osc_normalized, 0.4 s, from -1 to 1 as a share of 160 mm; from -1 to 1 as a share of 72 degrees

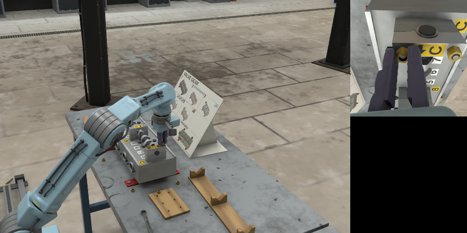R 601 192 185, -1 0 -100, -97 -26 1, 12. Base. Camera 83 -1005 922, 39 81 -43, 90 -43 1

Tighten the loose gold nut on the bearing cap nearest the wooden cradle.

[0.004, 0.030, -0.001, -0.007, -0.005, -0.624, 0.99, 0.000, 0.000, 0.000]
